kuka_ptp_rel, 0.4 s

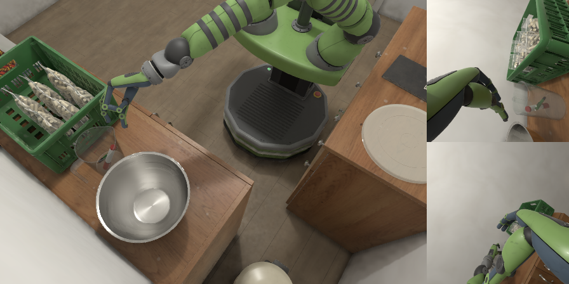R joints -15 -42 -16 141 -31 -5 90, 443 -302 1241, 71 71 -3, 71 -71 -4, 118, tips 15 -28 141, 23 110 144, 6 110 144. L joints -44 57 -28 64 0 0 -39, 863 -144 1024, 73 12 -67, -46 82 -35, 13, tips 17 -21 147, 15 -66 144, 6 -34 81. Torso joints 345. Camera 1039 326 1696, -37 -29 -88, -60 80 -1

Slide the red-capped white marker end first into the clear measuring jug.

R: PTP_REL {A1 -0.03, A2 0.08, A3 -0.06, A4 -0.03, A5 -0.01, A6 -0.04, A7 -0.01}
L: PTP_REL {A1 -7.88, A2 -10.04, A3 -5.26, A4 16.79, A5 -0.13, A6 -4.96, A7 -0.04}
L: GRIP(23.3)
L: SET_thumb({thumb_x 0.5, thumb_y 4.8, thumb_z -0.5})
L: SET_index({index_x 0.0, index_y -4.9, index_z 0.0})
